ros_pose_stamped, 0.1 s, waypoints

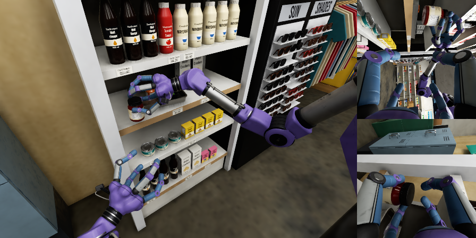R 813 -173 1070, 82 52 -25, 52 -51 68, 65, tips 0 -55 179, 29 0 172, 0 30 172, -53 6 178. L 640 2 901, 0 -99 14, 71 10 70, 120, tips 0 70 179, 70 0 179, 0 -69 178, -70 0 179. Camera 317 336 1446, 38 -71 -59, -89 -46 -2
right_pose: {position: {x: 0.8133, y: -0.1734, z: 1.0697}, orientation: {x: 0.617, y: 0.492, z: 0.610, w: 0.068}}
right_gripper: {position: 0.0655}
right_thumb: {thumb_x: 0.0000, thumb_y: -0.0548, thumb_z: 0.1790}
right_index: {index_x: 0.0292, index_y: 0.0000, index_z: 0.1719}
right_middle: {middle_x: -0.0003, middle_y: 0.0303, middle_z: 0.1718}
right_ring: {ring_x: -0.0531, ring_y: 0.0060, ring_z: 0.1784}
left_pose: {position: {x: 0.6395, y: 0.0015, z: 0.9013}, orientation: {x: 0.606, y: 0.251, z: -0.289, w: 0.697}}
left_gripper: {position: 0.1195}
left_thumb: {thumb_x: 0.0000, thumb_y: 0.0699, thumb_z: 0.1786}
left_index: {index_x: 0.0697, index_y: 0.0001, index_z: 0.1787}
left_middle: {middle_x: -0.0003, middle_y: -0.0692, middle_z: 0.1785}
left_ring: {ring_x: -0.0701, ring_y: 0.0000, ring_z: 0.1788}

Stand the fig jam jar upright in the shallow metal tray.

right_pose: {position: {x: 0.8485, y: -0.1992, z: 1.0713}, orientation: {x: 0.674, y: 0.410, z: 0.597, w: 0.144}}
right_gripper: {position: 0.0491}
right_thumb: {thumb_x: 0.0000, thumb_y: -0.0347, thumb_z: 0.1731}
right_index: {index_x: 0.0286, index_y: 0.0000, index_z: 0.1711}
right_middle: {middle_x: -0.0003, middle_y: 0.0304, middle_z: 0.1717}
right_ring: {ring_x: -0.0281, ring_y: -0.0110, ring_z: 0.1694}
left_pose: {position: {x: 0.6399, y: 0.0011, z: 0.9018}, orientation: {x: 0.605, y: 0.252, z: -0.288, w: 0.698}}
left_thumb: {thumb_x: 0.0000, thumb_y: 0.0704, thumb_z: 0.1785}
left_index: {index_x: 0.0698, index_y: 0.0000, index_z: 0.1786}
left_middle: {middle_x: -0.0002, middle_y: -0.0693, middle_z: 0.1784}
